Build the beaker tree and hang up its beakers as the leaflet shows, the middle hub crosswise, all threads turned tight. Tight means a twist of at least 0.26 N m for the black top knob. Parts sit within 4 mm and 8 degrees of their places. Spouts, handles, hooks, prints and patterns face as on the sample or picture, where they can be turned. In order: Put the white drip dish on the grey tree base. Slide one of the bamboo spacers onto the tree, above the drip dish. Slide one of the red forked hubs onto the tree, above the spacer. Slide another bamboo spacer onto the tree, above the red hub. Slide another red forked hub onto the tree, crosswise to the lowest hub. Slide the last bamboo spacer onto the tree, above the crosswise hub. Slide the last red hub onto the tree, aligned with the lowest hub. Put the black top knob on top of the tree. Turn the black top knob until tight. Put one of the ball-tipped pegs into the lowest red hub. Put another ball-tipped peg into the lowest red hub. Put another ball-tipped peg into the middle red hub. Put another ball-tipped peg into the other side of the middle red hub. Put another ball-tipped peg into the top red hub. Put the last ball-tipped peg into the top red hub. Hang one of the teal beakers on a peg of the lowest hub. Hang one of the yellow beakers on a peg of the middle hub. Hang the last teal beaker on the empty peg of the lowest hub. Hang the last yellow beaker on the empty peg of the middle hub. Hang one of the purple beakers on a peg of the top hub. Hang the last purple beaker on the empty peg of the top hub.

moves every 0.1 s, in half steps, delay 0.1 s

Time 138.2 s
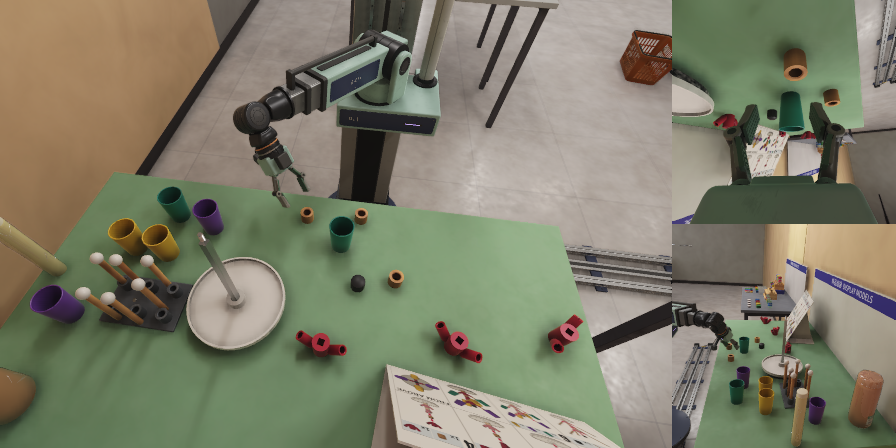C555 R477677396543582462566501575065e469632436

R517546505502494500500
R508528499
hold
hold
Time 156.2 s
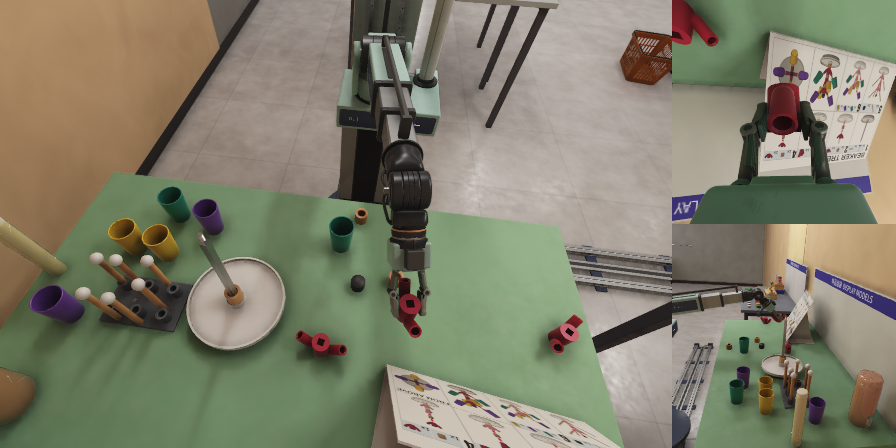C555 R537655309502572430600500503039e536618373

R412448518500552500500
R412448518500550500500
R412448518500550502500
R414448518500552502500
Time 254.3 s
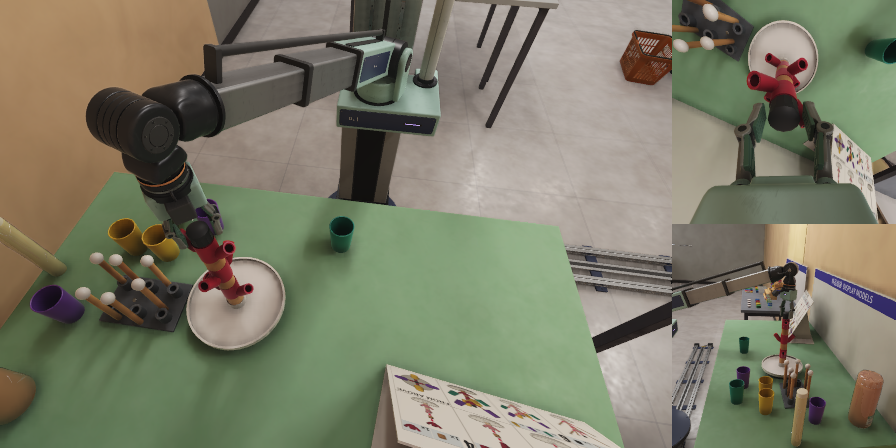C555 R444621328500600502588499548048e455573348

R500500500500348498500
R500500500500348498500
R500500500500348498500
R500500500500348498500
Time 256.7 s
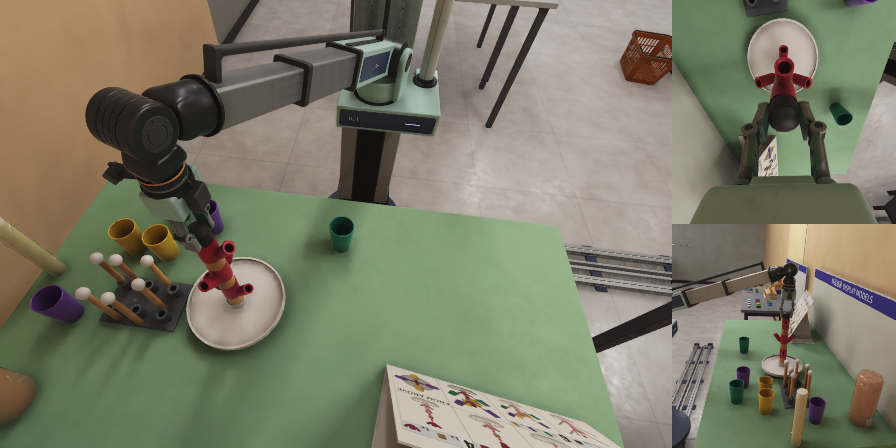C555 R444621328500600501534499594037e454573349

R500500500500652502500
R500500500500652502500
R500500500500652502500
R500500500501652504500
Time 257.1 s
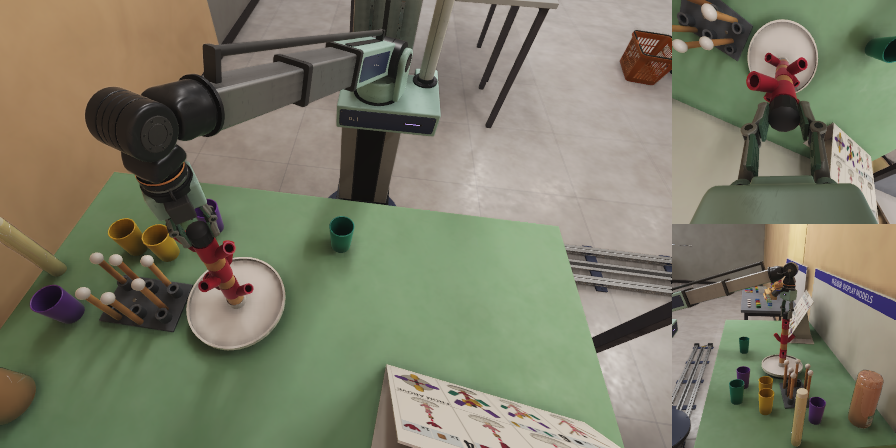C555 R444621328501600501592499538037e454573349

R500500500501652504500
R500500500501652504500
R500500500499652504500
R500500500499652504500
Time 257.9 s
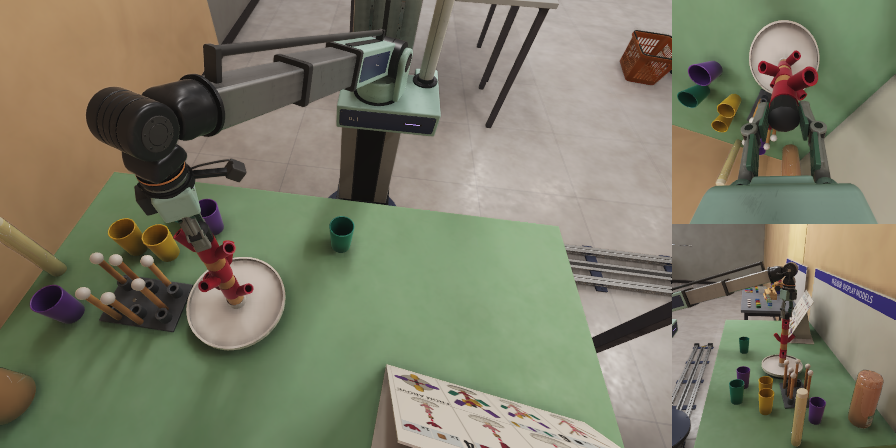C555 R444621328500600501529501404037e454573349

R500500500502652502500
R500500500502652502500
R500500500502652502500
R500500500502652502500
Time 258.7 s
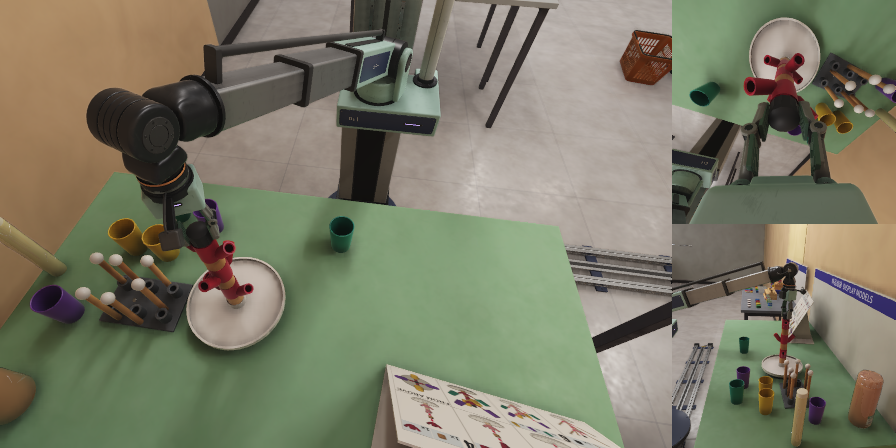C555 R444621328500600501402500480037e455573349

R500500500500582502500
hold
hold
hold
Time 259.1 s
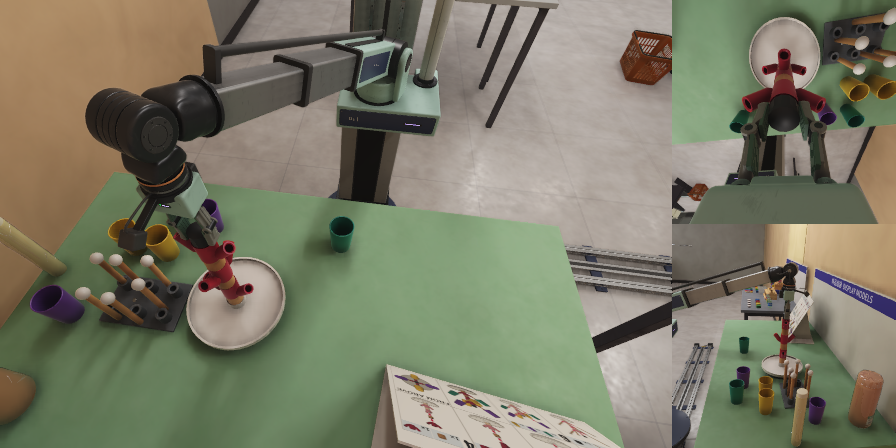C555 R444621328501600501403500525037e454573349

hold
hold
R500500500500500502511
hold
hold
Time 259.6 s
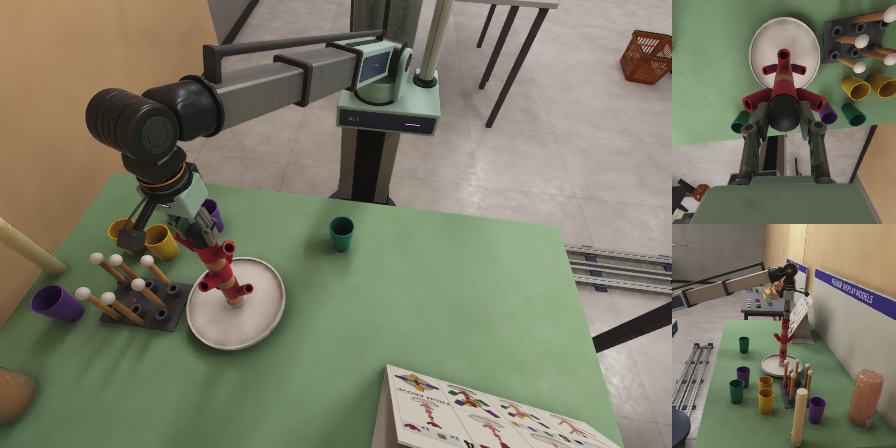C555 R444621328500600501403500526042e454573349

hold
R500500500500476500500
R500500500500432500500
R500500500500390498500
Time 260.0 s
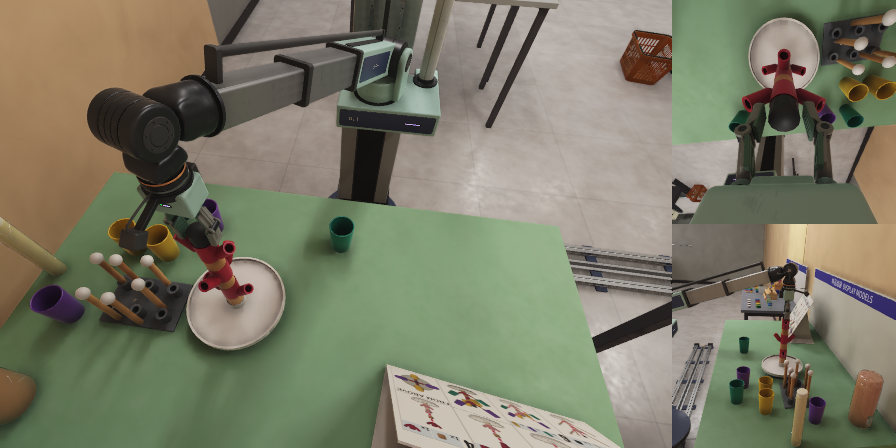C555 R444621328500600501402500520048e455573349

R500500500500364498500
R500500500500354498500
R500500500500350498500
R500500500500348498500
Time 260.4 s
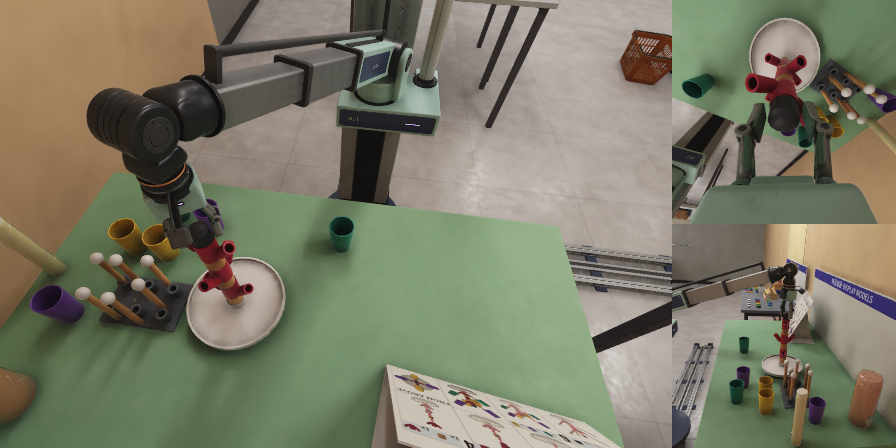C555 R444621328500600501413501450048e455573349

R500500500500348498500
R500500500500348498500
R500500500500350498500
R500500500500348498500
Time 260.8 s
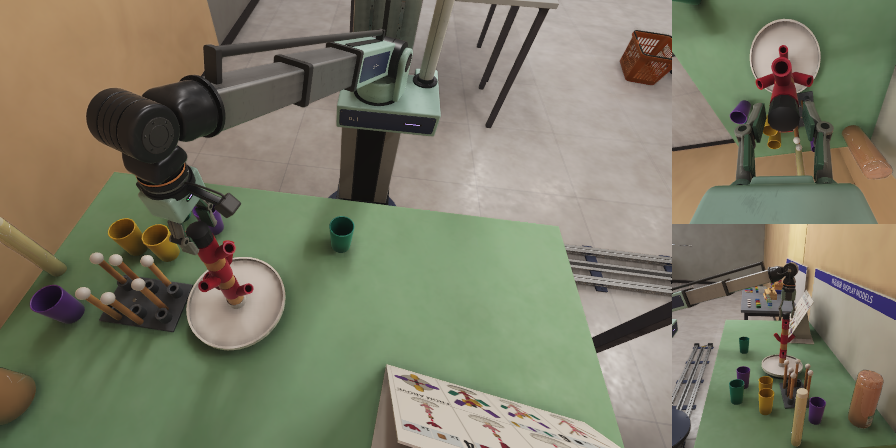C555 R444621328500600501468501405048e454573348

R500500500500348498500
R500500500500348498500
R500500500500350498500
R500500500500350498500
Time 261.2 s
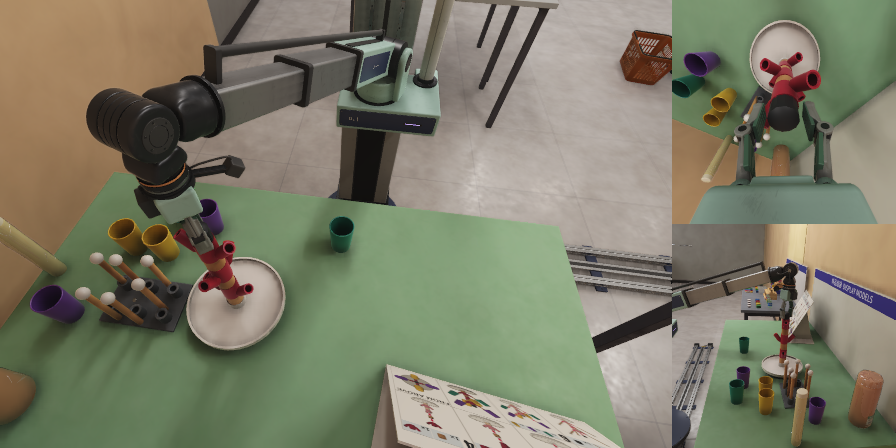C555 R444621328500600501549501413048e455573348

R500500500500348498500
R500500500500348498500
R500500500500348498500
R500500500500348498500
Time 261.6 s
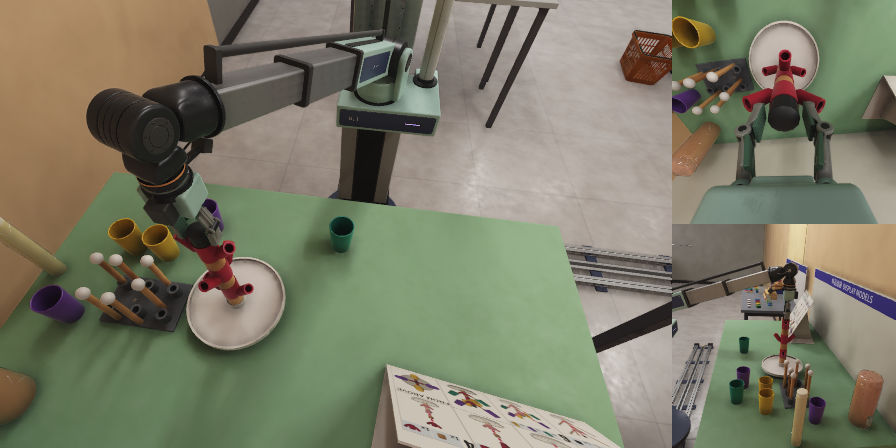C555 R444621328500600502599500488048e455573348

R500500500500348498500
R500500500500348498500
R500500500500348498500
R500500500500350498500
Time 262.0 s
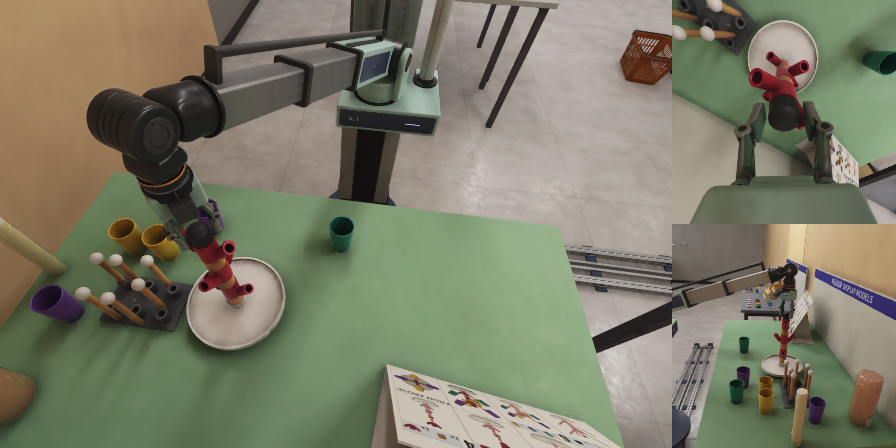C555 R444621328500600502576499565048e455573348

R500500500500350498500
R500500500500348498500
R500500500500348498500
R500500500500348498500
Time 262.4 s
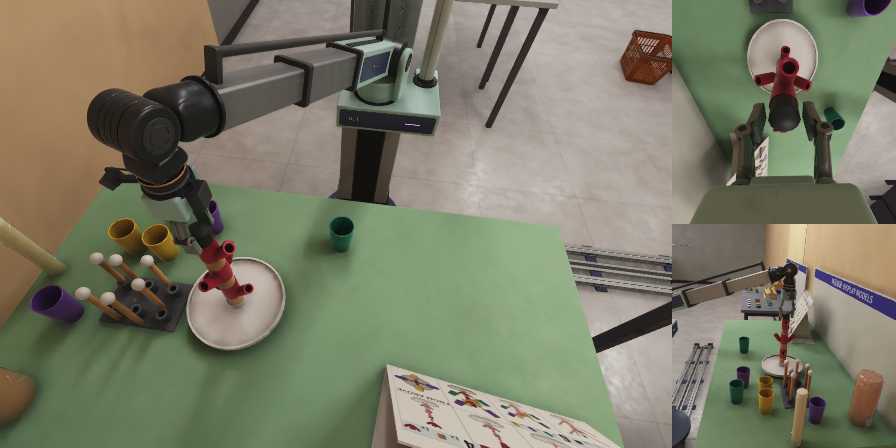C555 R444621328500600502503498600048e455573348

R500500500500348498500
R500500500500374498500
R500500500500418498500
hold
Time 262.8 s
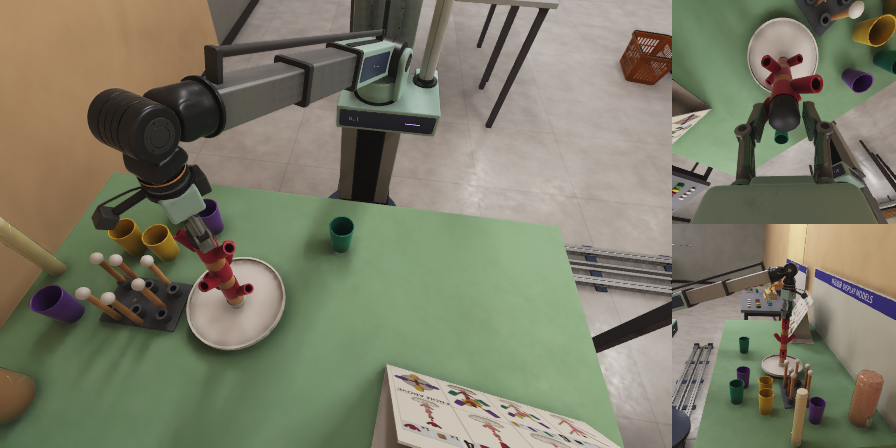C555 R444621328500600502432499574048e455573348

hold
R500500500500496500486
hold
hold
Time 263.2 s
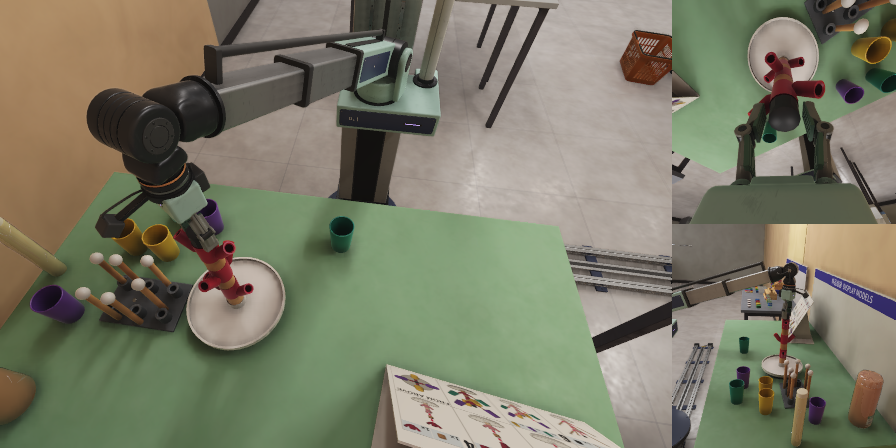C555 R444621328500600502425499566045e455573348

hold
R500500500500524500500
R500500500500568500500
R500500500500610502500
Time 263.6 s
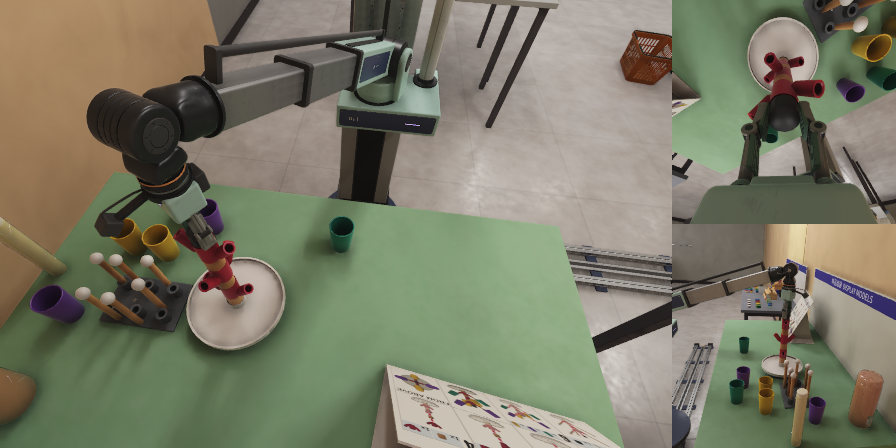C555 R444621328500600502426499567037e455573348

R500500500500636502500
R500500500500646502500
R500500500500650502500
R500500500499652504500
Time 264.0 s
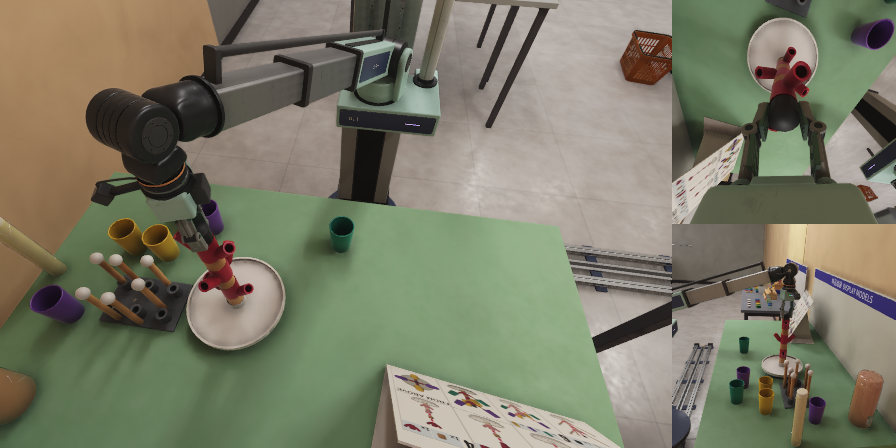C555 R443621328500600501482499598037e454573348

R500500500499652504500
R500500500499652504500
R500500500500652502500
R500500500500652502500
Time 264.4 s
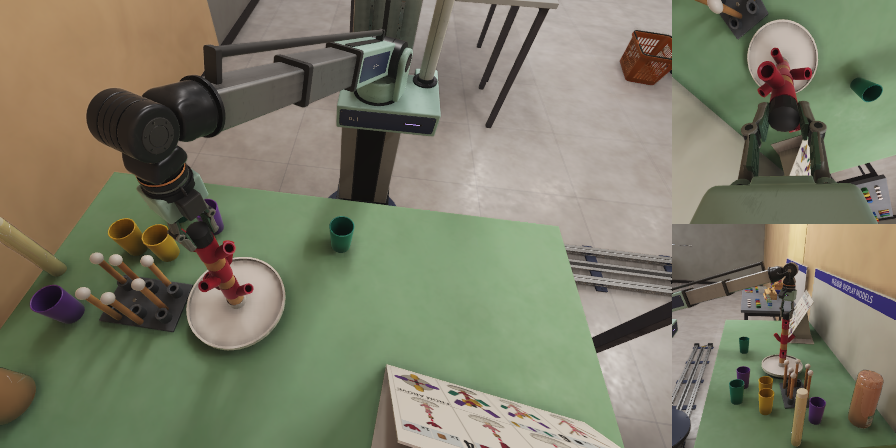C555 R444621328500600501569499573037e454573348

R500500500500652502500
R500500500499652504500
R500500500499652504500
R500500500501652504500
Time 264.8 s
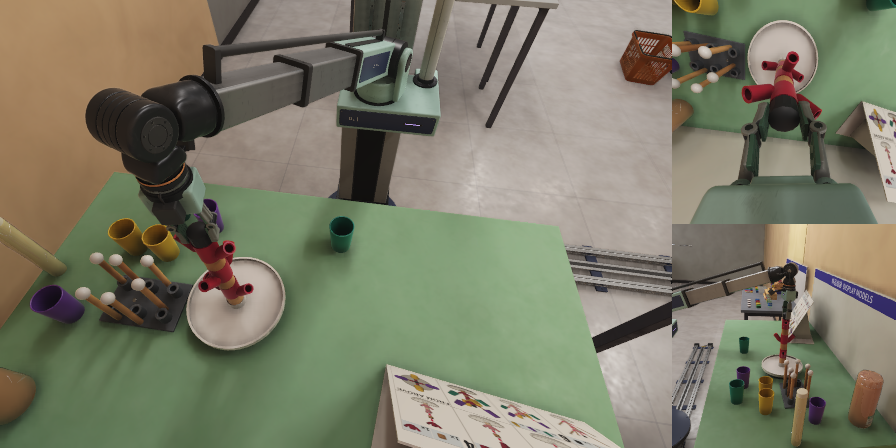C555 R444621329501600501600499498037e454573349

R500500500501652504500
R500500500500486500500
hold
hold
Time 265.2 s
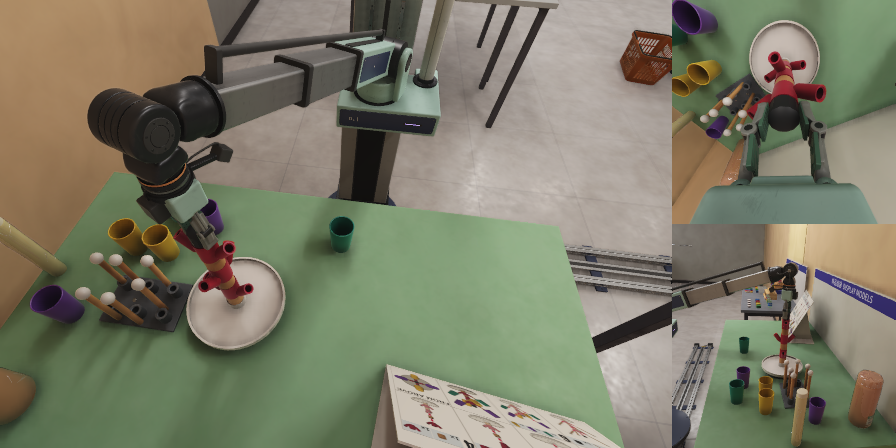C555 R444621328500600501583501445038e455573348

hold
hold
R500500500500490500515
hold
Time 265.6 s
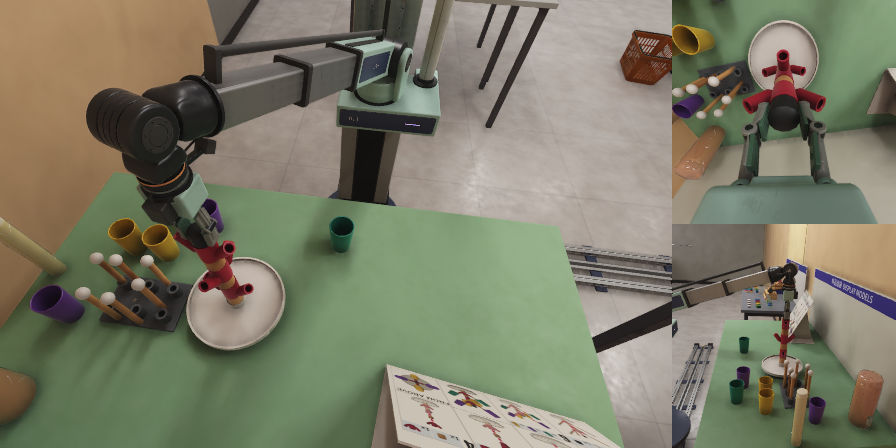C555 R444621328500600501596500472036e454573349

hold
hold
hold
hold
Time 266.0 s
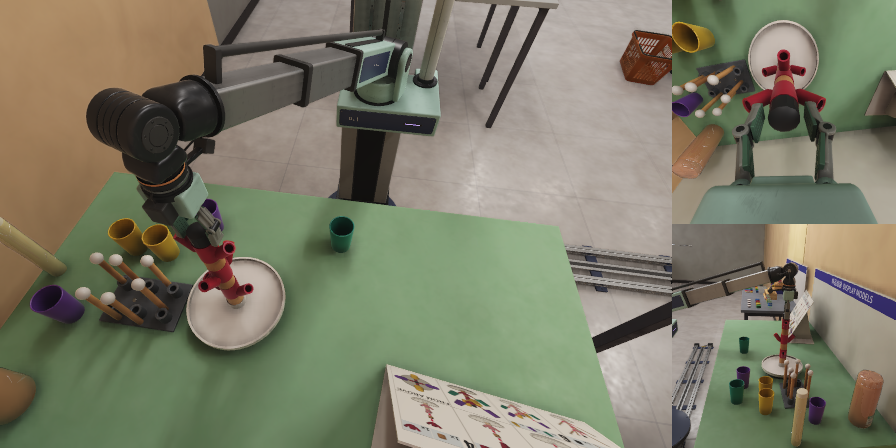C555 R444621328500600501596500473052e454573349

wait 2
R500486500
R500470500
R498450502
R491438505498502500500
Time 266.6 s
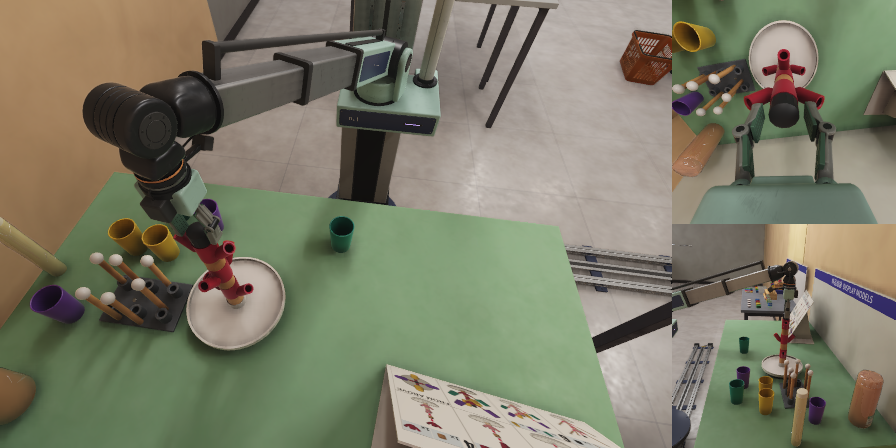C555 R444619328500600501596500474052e454571349

R465436514494502501500
R435446526488502502500
R409480537485502504500
R393518545483504505495
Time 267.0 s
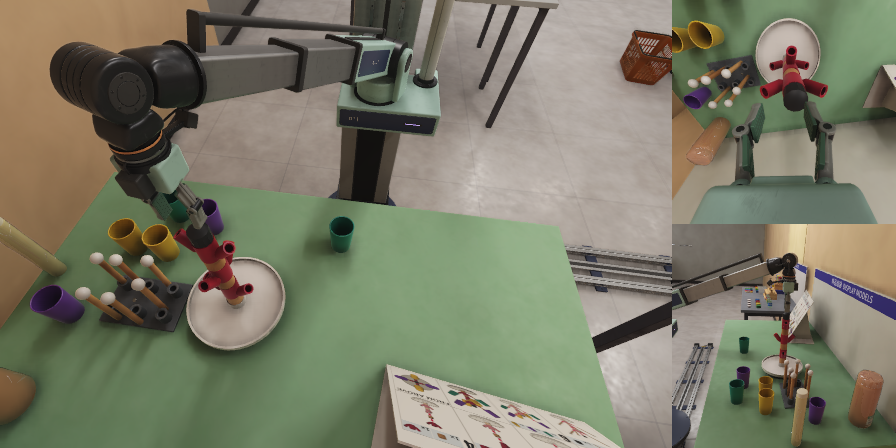C555 R437609331500600497596499473052e451563351

R393558545485504504500
R400586542487504504492
R408602539489504504500
R415612536489504504500
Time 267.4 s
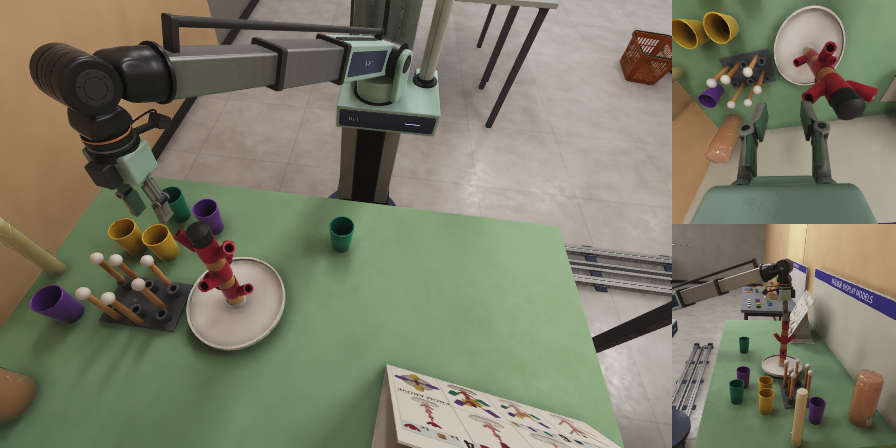C555 R421618337498599489596499471043e437568362

R422618532489502504500
R426622528491502505500
R433626523491502505500
R440626518493502505497
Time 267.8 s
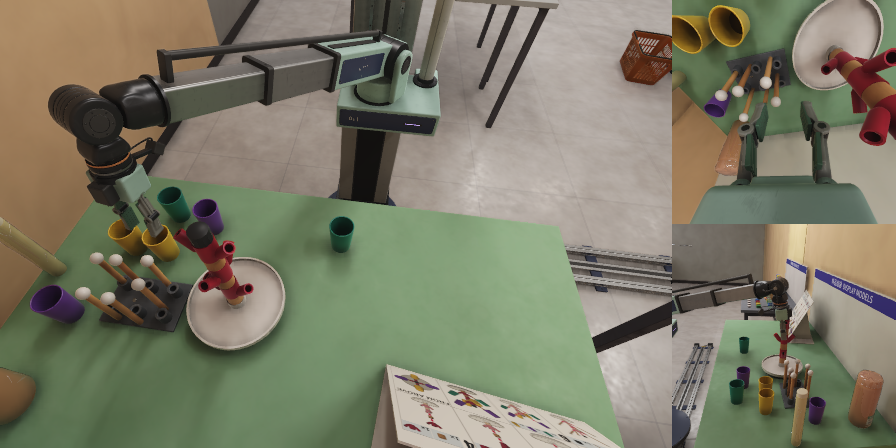C555 R408637342496599484595499470043e427586370

R454618509493502503500
R467604503
R483580495498502502500
R491558494
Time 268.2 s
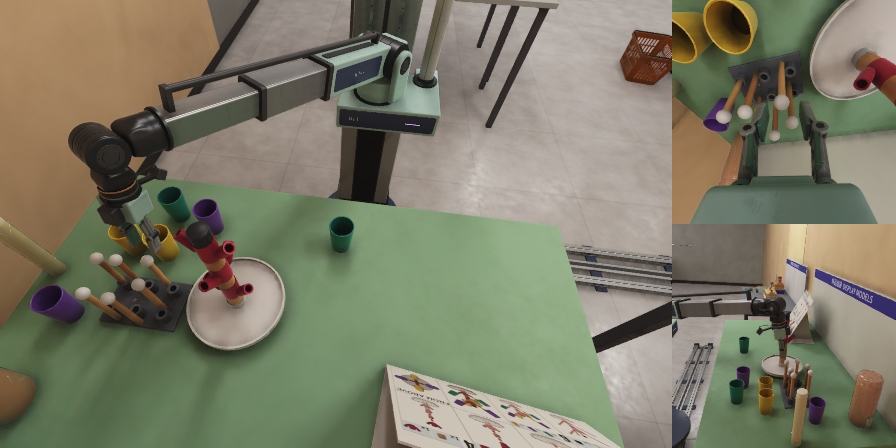C555 R401656344494598480595499469040e420603373

R497534495
R498516498
hold
hold
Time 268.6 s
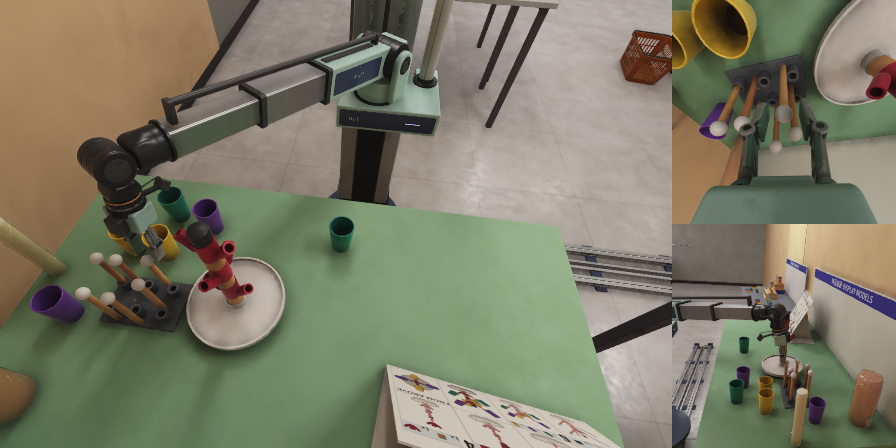C555 R400661343494598480595500468040e420610373

hold
R498512498
R497526493
R496546489
R494564485500498500500
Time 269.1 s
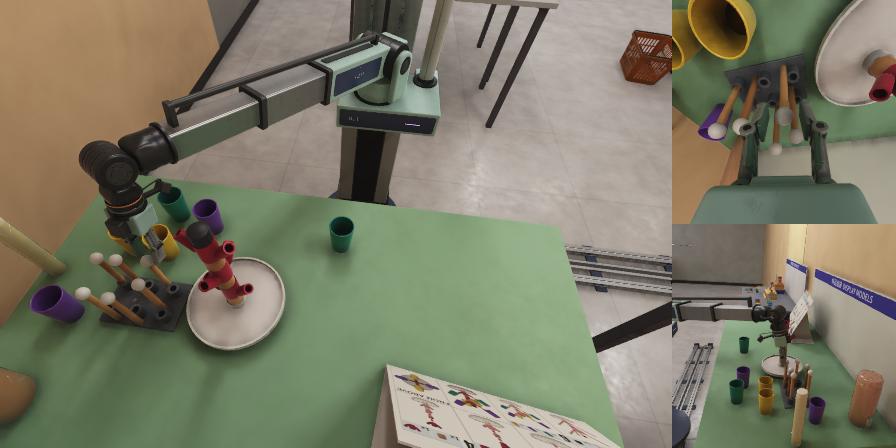C555 R400663342494598480595500468040e420611373

R494574485
R494574485
R496566487
R498552489
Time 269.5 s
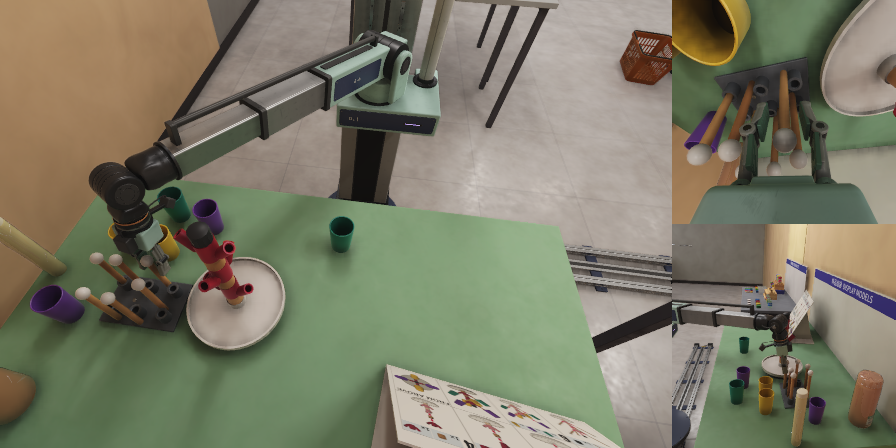C555 R399675340494598480595500469040e419620370

R497540491
R499530494
R499518496
hold
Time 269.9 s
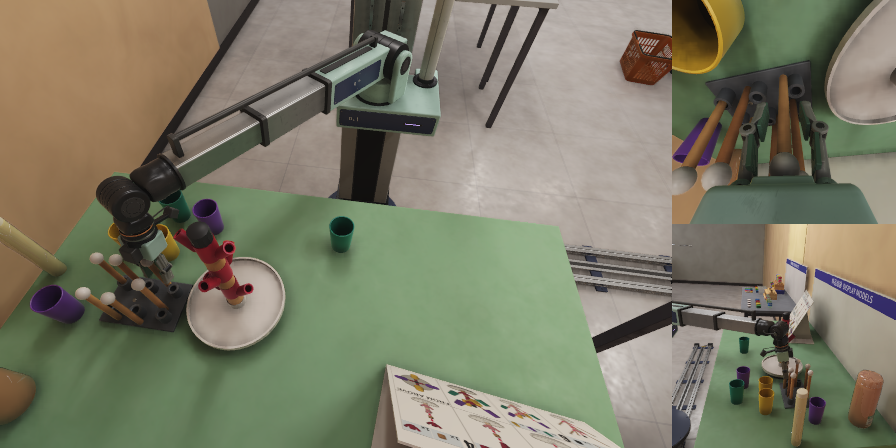C555 R398681339494598480595500469040e418627369

R500504500
R500502500500500500460
hold
hold
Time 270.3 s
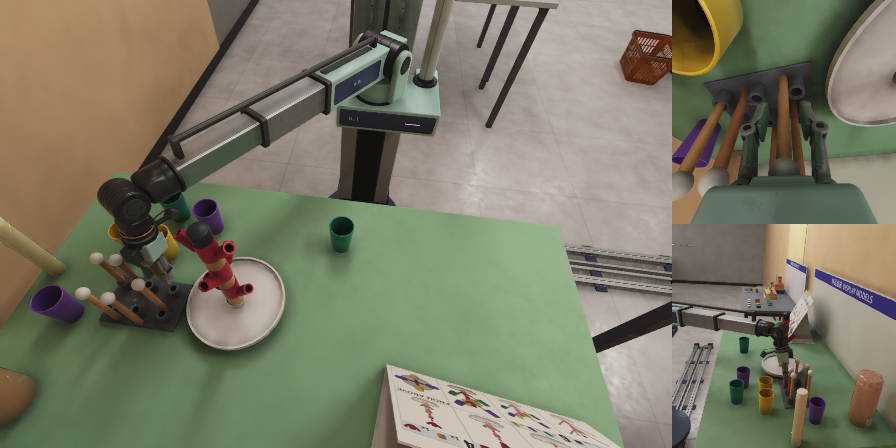C555 R398682339494598480595500469040e418628369

hold
hold
hold
hold
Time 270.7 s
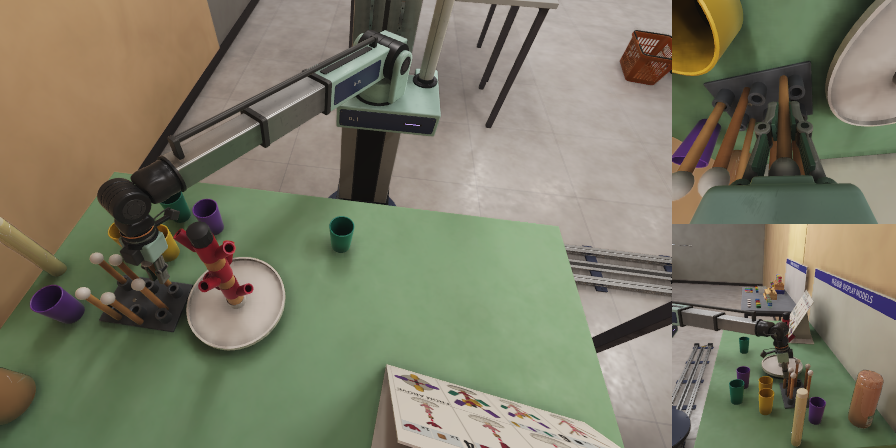C555 R398682339494598480595500469013e418628369

hold
R500488500
R500472500
R500452500
R500436500
R506420501498500489500
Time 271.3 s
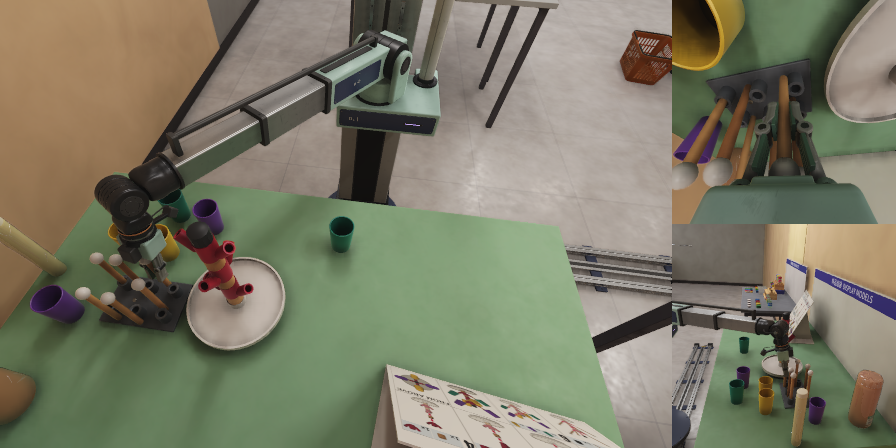C555 R398679339494598480595500469013e418625369

R514412502493500479500
R520412501489500468500
R524420500487498459500
R525430498485498455500
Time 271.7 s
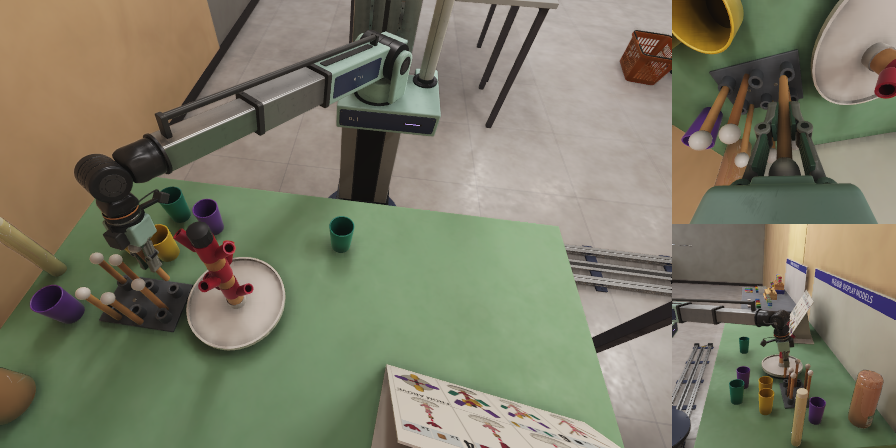C555 R400666339502597478595491469013e415614370

R527438498483498455500
R529446497483498455500
R531450497483498455500
R533456495485498455500
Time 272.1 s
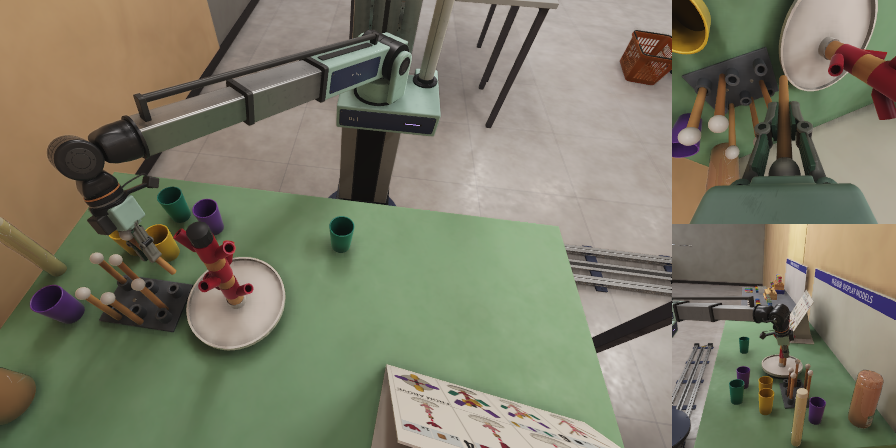C555 R404655338526592470590466472013e407607373

R537466494485498457500
R542482493488498462500
R544500491489498468500
R538512490
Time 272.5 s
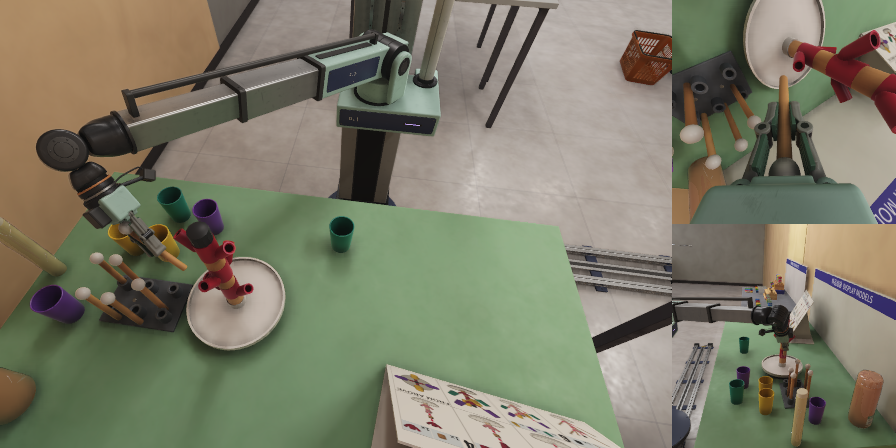C555 R410649338546581463579444476013e401608376

R530520491
R519516495
hold
hold
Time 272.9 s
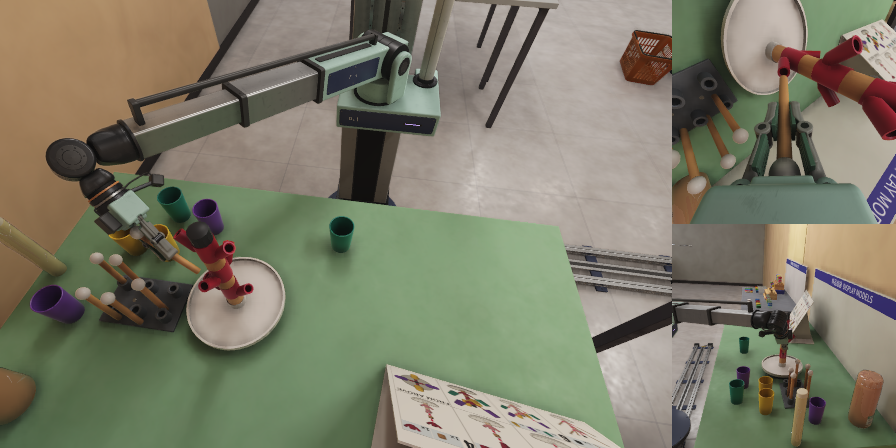C555 R415651336554575462574436478013e403612376

R500502500
hold
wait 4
R506506499
R511514498
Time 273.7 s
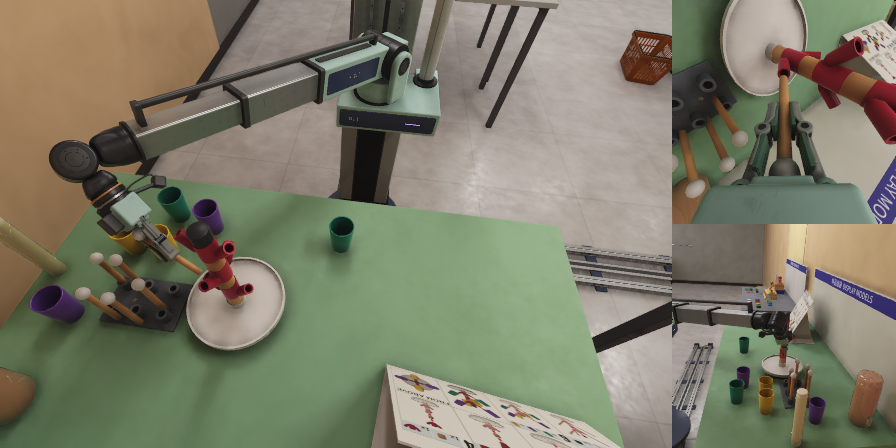C555 R416652336554575462574436478013e403613376

R517522495498502498500
R519524493
R521524493500500498500
R521524493
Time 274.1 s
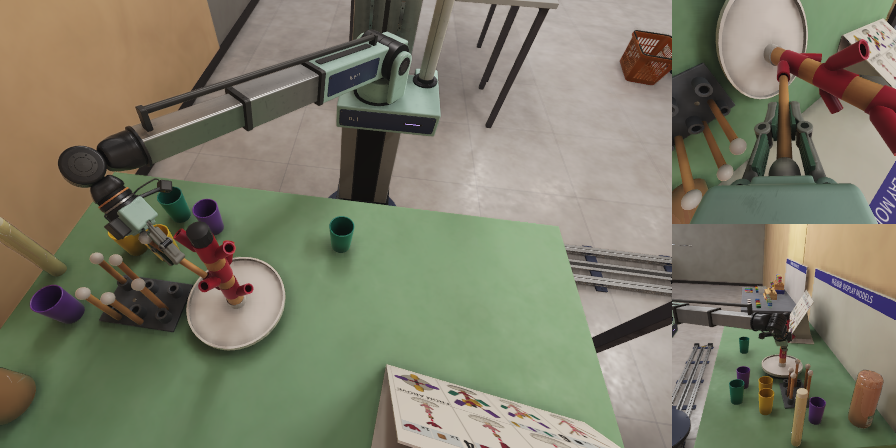C555 R418655336554574461573435478013e405616376

R519524493
R522526491
R522526491
R519522493
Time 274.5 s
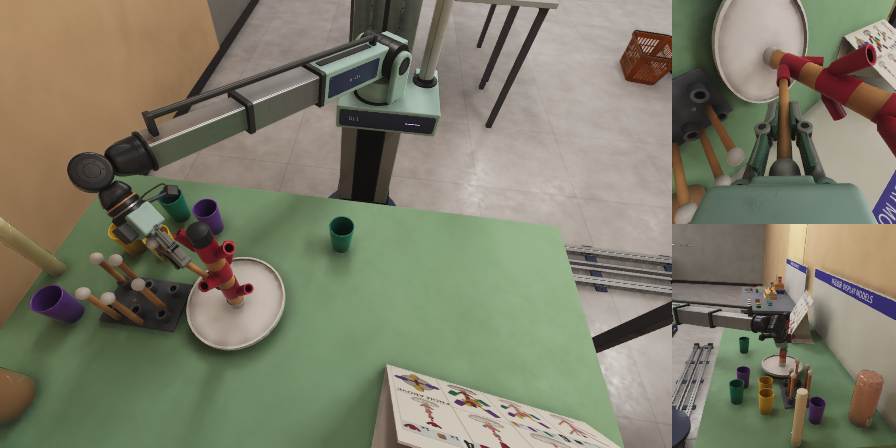C555 R420658335554574461573435478013e407618375

R515516494
hold
hold
hold
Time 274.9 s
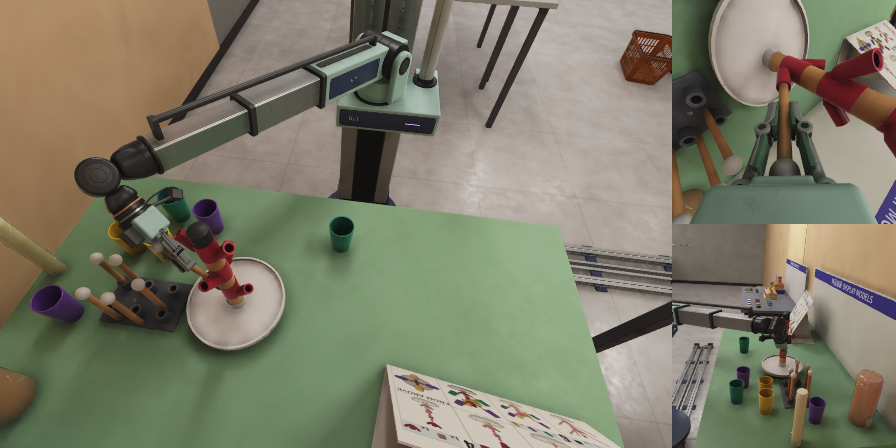C555 R422660334554575461573436478013e409620374

hold
R509510495
R513516494
R517520495
R517520495
R513516496
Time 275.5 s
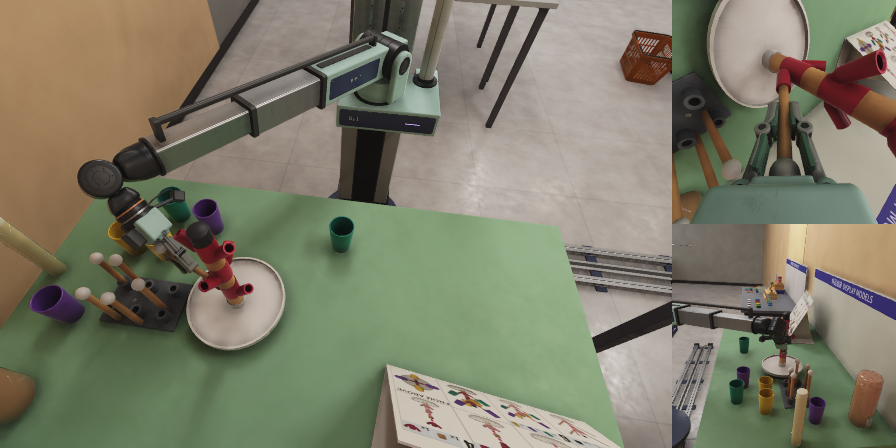C555 R423661334554575461573435478013e410621374

R509512497500500500500
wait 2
R502504498500500500500
R500500500500500500524
R500498500
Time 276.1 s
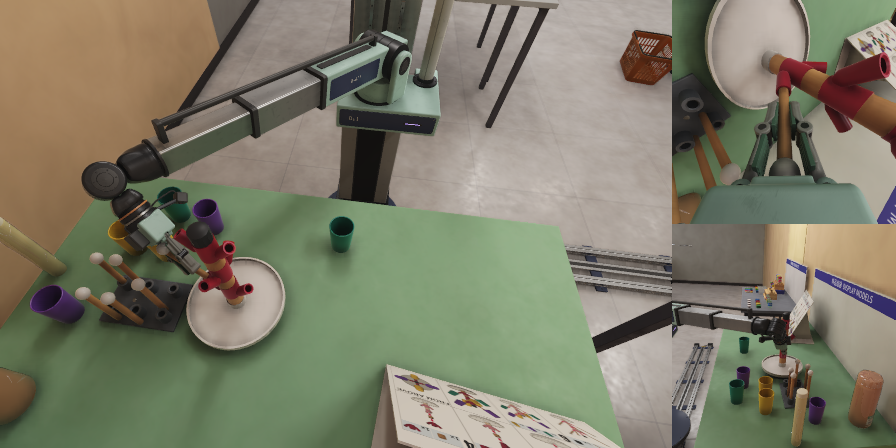C555 R424662334554575461573435478013e411622374

hold
hold
hold
R498500500
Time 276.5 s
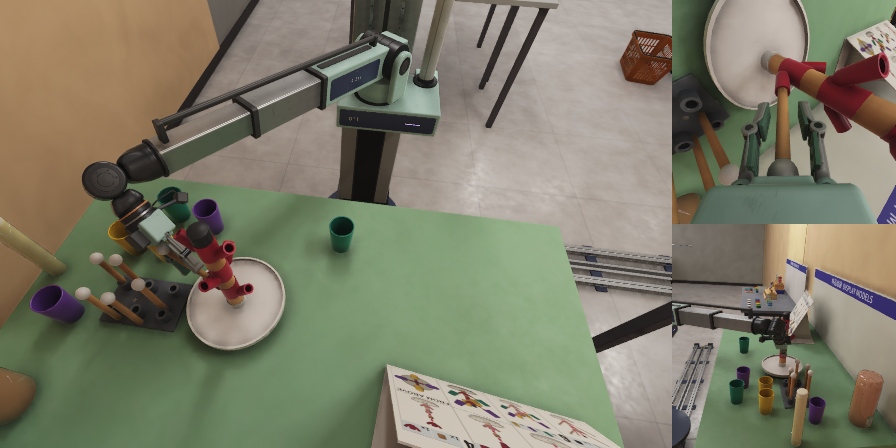C555 R425662334554575461573435478037e411622374

hold
hold
hold
R493490507
R484478511
